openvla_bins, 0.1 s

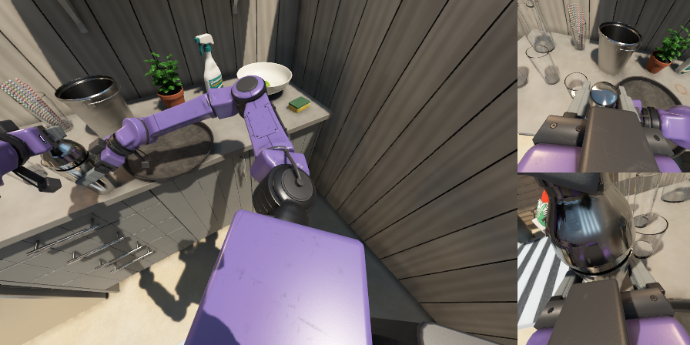R -518 -5 518, -83 55 7, -42 -72 55, 78. L -521 -88 418, -44 -37 82, 88 -38 30, 48. Camera 501, 0 -61 -80

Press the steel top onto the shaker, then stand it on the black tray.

128 128 128 128 128 128 186 128 129 130 128 128 128 104
